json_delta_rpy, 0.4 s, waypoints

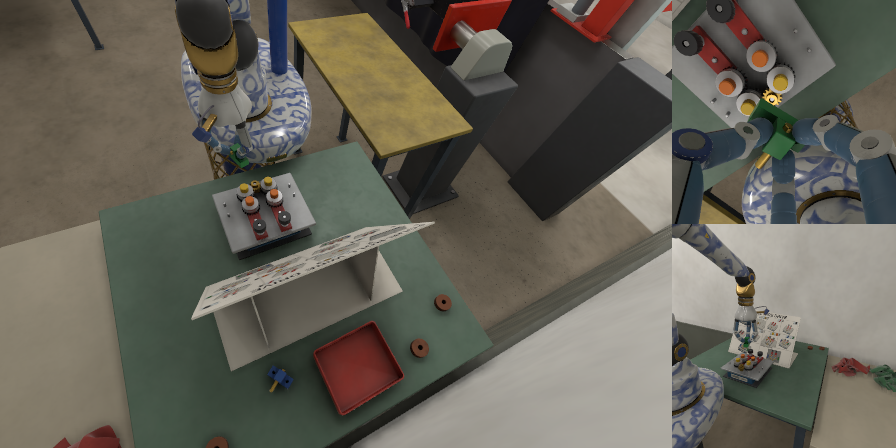R 330 -83 222, 1 1 -100, -93 -38 -1, 17, tips 0 -18 146, 14 8 145, -14 8 146. Base. Camera 823 -149 725, -42 31 -85, 42 90 12

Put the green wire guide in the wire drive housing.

{"arm": {"position": {"x": 23.1, "y": -47.0, "z": -71.3}, "rotation": {"roll": -0.7, "pitch": 0.0, "yaw": -19.9}, "grip": 0.01, "thumb": {"thumb_x": 0.0, "thumb_y": 8.5, "thumb_z": -3.9}, "index": {"index_x": -8.2, "index_y": -5.5, "index_z": -4.6}, "middle": {"middle_x": 9.2, "middle_y": -6.8, "middle_z": -5.1}}, "base": {"forward": 0.0, "left": -0.1, "turn_left": 0.0}}
